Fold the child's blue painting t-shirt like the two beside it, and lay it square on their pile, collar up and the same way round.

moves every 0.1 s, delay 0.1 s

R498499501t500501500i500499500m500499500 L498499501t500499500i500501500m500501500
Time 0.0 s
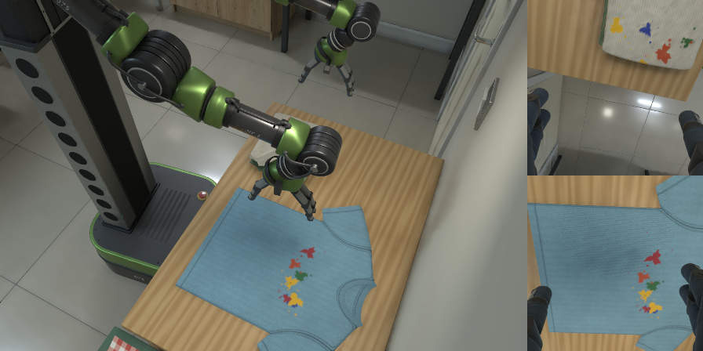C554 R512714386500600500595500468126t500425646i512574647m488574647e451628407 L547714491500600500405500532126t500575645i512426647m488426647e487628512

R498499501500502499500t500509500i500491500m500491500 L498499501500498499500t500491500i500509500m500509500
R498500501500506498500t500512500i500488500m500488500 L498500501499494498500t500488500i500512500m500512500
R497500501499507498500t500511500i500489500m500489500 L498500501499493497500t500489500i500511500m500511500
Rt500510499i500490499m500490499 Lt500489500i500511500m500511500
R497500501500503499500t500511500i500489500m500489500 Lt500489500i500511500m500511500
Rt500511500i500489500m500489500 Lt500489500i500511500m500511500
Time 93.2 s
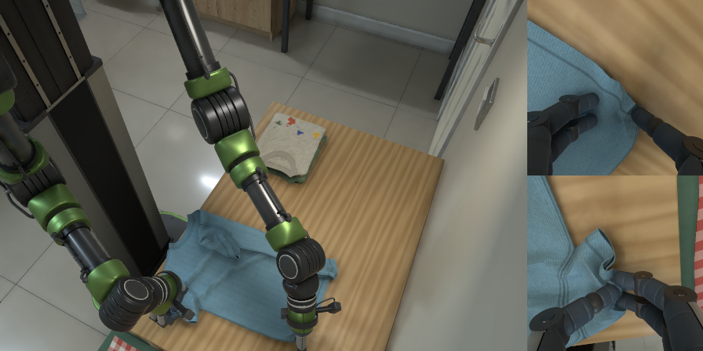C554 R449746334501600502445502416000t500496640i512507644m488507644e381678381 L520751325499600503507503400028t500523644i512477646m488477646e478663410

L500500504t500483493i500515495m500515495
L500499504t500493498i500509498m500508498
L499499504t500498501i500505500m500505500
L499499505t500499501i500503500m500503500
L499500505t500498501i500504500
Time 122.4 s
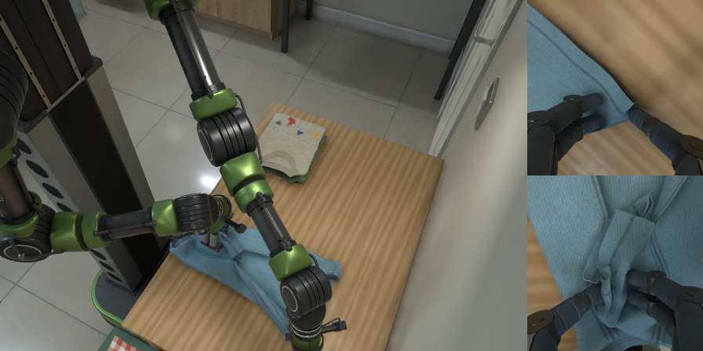C554 R473749383500600500454500411020t500482645i512520646m488519646e379695357 L521750319497598521513521403025t500522645i512479646m488480647e482666397

L501503505494509500500m500497499
Rt500499501 L501504506490511499500t500511502m500497500
L501504506488508499500
L500504505488504499500
L500504505490502500500t500509501
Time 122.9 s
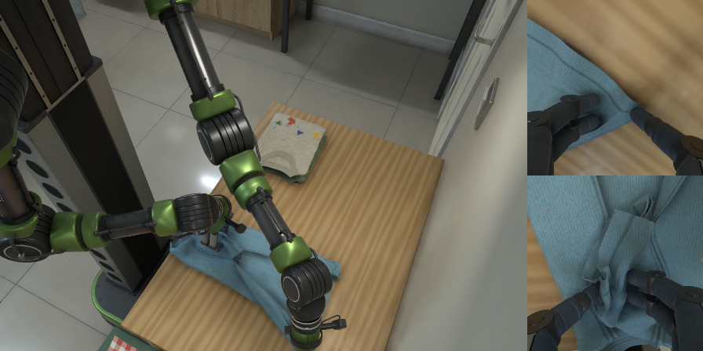C554 R473749383500600500454500411021t500481645i512520646m488519647e379695357 L522750319499599513505513401031t500525646i512477647m488477646e480672403

L500504503493501500500t500508501
Rt500501500 L499503502496500500500
Lt500505500
Lt500501500i500501500
Rm500499500 Lt500494498i500503499m500502499
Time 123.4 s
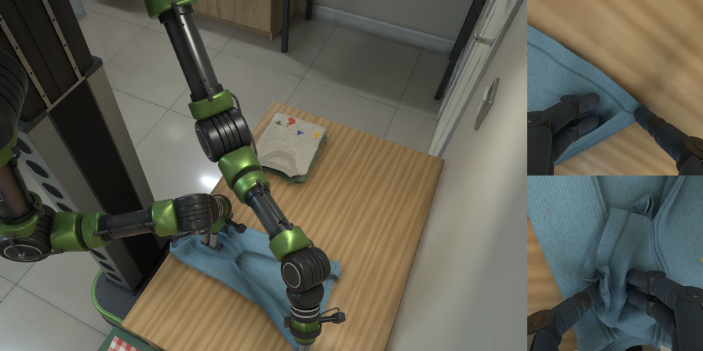C554 R473749383500600500454500411021t500482645i512520646m488519647e379695357 L522750320500600503503503400035t500528646i512476647m488476646e478677409

Lt500490498i500506499m500505499
Lt500488497i500508498m500508499
Lm500506499
Lt500498500i500503500m500503500
Lt500501501
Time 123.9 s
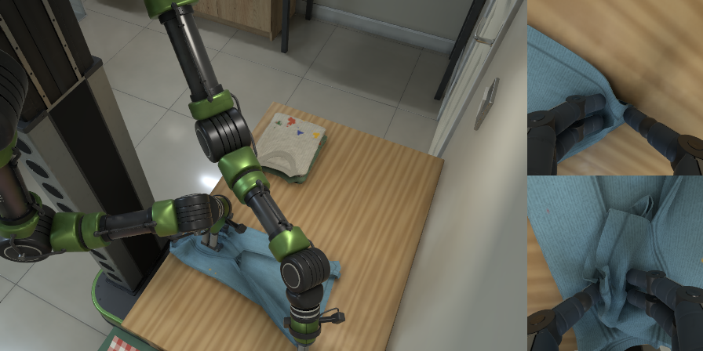C554 R473749383500600500454500411020t500482645i512520646m488519647e379695357 L522751320499600503504503400016t500516643i512483645m488482645e478677409

hold
L500500501t500502502i500500501
Lt500502501
L500500502t500503501i500498500m500499500
L500501503t500504501i500498500m500499501
L500501504i500497500m500498501
L500501504i500498501m500498501
L500501504t500498500i500503500m500502500
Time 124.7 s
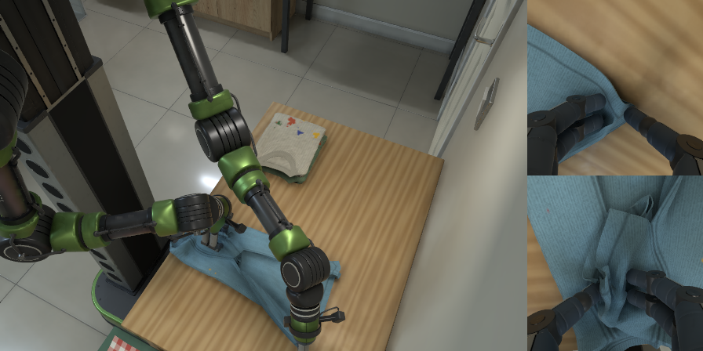C554 R473749383500600500454500411020t500482645i512520646m488519647e379695357 L522751321500600503504503400019t500518644i512482646m488481646e478678409

L500501505t500491497i500508498m500507498
L499501505t500482493i500515495m500514495
L499501505t500476487i500521491m500521491
L499500504t500481490
L500499504t500487493i500513494m500514494
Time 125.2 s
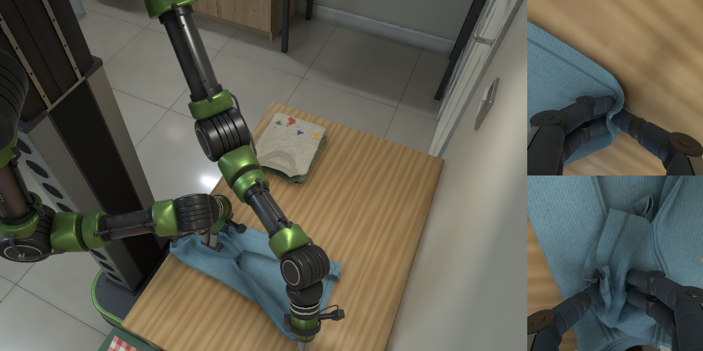C554 R473749383500600500454500411020t500482645i512520646m488519647e379695357 L522751322499600503504503400000t500504639i512492643m488490643e478679411

L500500504t500488495i500513495m500513495
L500500504t500486493i500515494m500515494
L499500504t500484491i500516492m500517492
L499500504t500483490i500517492m500518492
Lt500483491m500517492
